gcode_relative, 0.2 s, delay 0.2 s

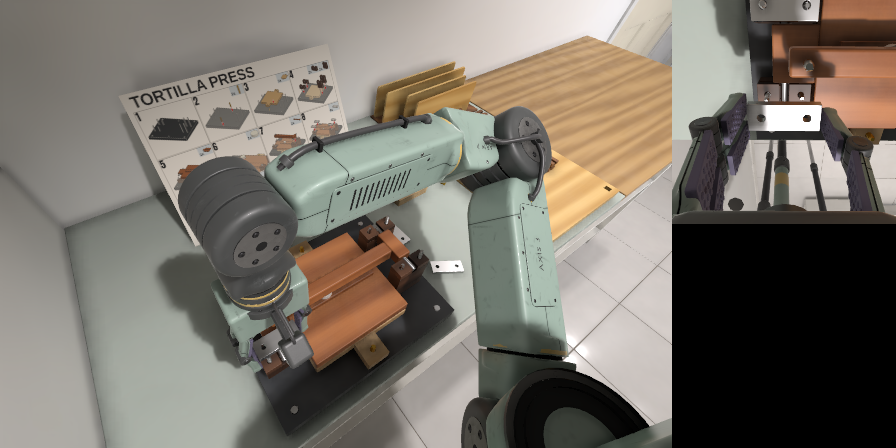R 431 242 1010, -1 0 -100, 32 -95 0, 63. Base. Camera 261 218 1444, 60 -19 -78, -26 -96 3

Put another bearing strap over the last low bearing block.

G91 G1 X0.0 Y0.1 Z-10.2 A0.0 B0.0 C0.0 S53.7
